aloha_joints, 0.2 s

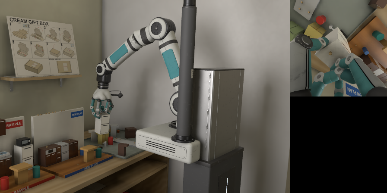R joints -7 17 109 1 50 -78, 569 67 197, 8 2 -100, 10 100 3, 46, tips 0 -47 147, -14 4 121, 13 20 148, -13 20 148, 20 7 92. Torso joints 636. Base. Camera -687 1110 534, 66 -74 -14, -74 -67 3
[-0.124, 0.291, 1.895, 0.011, 0.870, -1.356, 0.29, 0.000, -0.047, 0.147, -0.014, 0.004, 0.121, 0.013, 0.020, 0.148, -0.013, 0.020, 0.148, 0.020, 0.007, 0.092, 0.636, 0.000, 0.000, 0.000]

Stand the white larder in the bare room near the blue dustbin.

[-0.227, 0.313, 1.912, 0.008, 0.827, -1.368, 0.20, 0.000, -0.024, 0.140, -0.016, 0.005, 0.118, 0.007, 0.006, 0.141, -0.006, 0.005, 0.141, 0.020, 0.007, 0.094, 0.636, 0.000, 0.000, 0.000]
